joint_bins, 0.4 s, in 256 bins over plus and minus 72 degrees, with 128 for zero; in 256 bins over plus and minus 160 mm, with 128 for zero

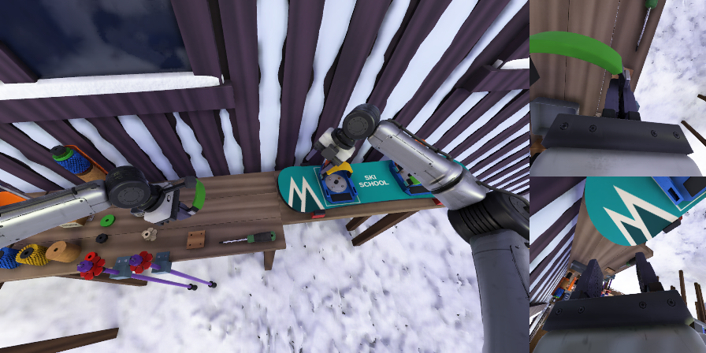R joints 74 45 -66 92 93 -84 -92, 580 -218 220, 6 38 -92, -69 -65 -32, 52. L joints 99 55 -111 114 101 -59 -31, 470 210 165, 0 -35 -94, -100 -8 3, 4. Torso joints 304. Base. Head -6 55. Camera 232 -8 663, 57 -6 -82, -11 -99 0

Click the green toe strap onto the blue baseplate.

117 123 136 138 134 144 92 142 117 113 137 125 131 148 132 0 129 128 128 128 128 128
